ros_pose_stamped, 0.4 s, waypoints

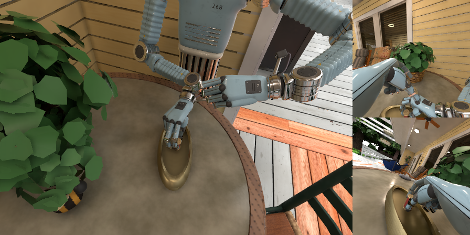R 522 39 766, 38 17 -91, 91 -25 33, 21, tips 16 72 126, 26 109 127, 6 109 127, -9 65 57, -22 62 50. L 463 100 992, -40 -53 -75, -59 77 -23, 39, tips 17 -45 128, 16 -133 128, 7 -69 81, -10 -63 71, -21 -61 63. Camera 925 118 1372, -64 -15 -75, -30 95 7
right_pose: {position: {x: 0.5217, y: 0.0390, z: 0.7660}, orientation: {x: 0.762, y: 0.612, z: 0.206, w: 0.051}}
right_gripper: {position: 0.0209}
right_thumb: {thumb_x: 0.0163, thumb_y: 0.0715, thumb_z: 0.1265}
right_index: {index_x: 0.0261, index_y: 0.1091, index_z: 0.1273}
right_middle: {middle_x: 0.0064, middle_y: 0.1088, middle_z: 0.1271}
right_ring: {ring_x: -0.0094, ring_y: 0.0650, ring_z: 0.0573}
right_little: {little_x: -0.0221, little_y: 0.0622, little_z: 0.0504}
left_pose: {position: {x: 0.4630, y: 0.1000, z: 0.9918}, orientation: {x: 0.260, y: -0.897, z: 0.213, w: 0.287}}
left_gripper: {position: 0.0393}
left_thumb: {thumb_x: 0.0168, thumb_y: -0.0453, thumb_z: 0.1280}
left_index: {index_x: 0.0165, index_y: -0.1331, index_z: 0.1276}
left_middle: {middle_x: 0.0070, middle_y: -0.0692, middle_z: 0.0813}
left_ring: {ring_x: -0.0098, ring_y: -0.0632, ring_z: 0.0714}
left_little: {little_x: -0.0207, little_y: -0.0606, little_z: 0.0625}

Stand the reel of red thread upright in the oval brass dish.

right_pose: {position: {x: 0.5210, y: 0.0394, z: 0.7557}, orientation: {x: 0.762, y: 0.612, z: 0.206, w: 0.050}}
right_gripper: {position: 0.0063}
right_thumb: {thumb_x: 0.0163, thumb_y: 0.0746, thumb_z: 0.1255}
right_index: {index_x: 0.0251, index_y: 0.1051, index_z: 0.1262}
right_middle: {middle_x: 0.0064, middle_y: 0.1049, middle_z: 0.1261}
right_ring: {ring_x: -0.0096, ring_y: 0.0653, ring_z: 0.0573}
right_little: {little_x: -0.0214, little_y: 0.0619, little_z: 0.0508}
left_pose: {position: {x: 0.4629, y: 0.1001, z: 0.9919}, orientation: {x: 0.260, y: -0.897, z: 0.213, w: 0.287}}
left_gripper: {position: 0.0396}
left_thumb: {thumb_x: 0.0167, thumb_y: -0.0447, thumb_z: 0.1279}
left_index: {index_x: 0.0168, index_y: -0.1334, index_z: 0.1274}
left_middle: {middle_x: 0.0070, middle_y: -0.0692, middle_z: 0.0807}
left_ring: {ring_x: -0.0101, ring_y: -0.0635, ring_z: 0.0715}
left_little: {little_x: -0.0200, little_y: -0.0606, little_z: 0.0618}
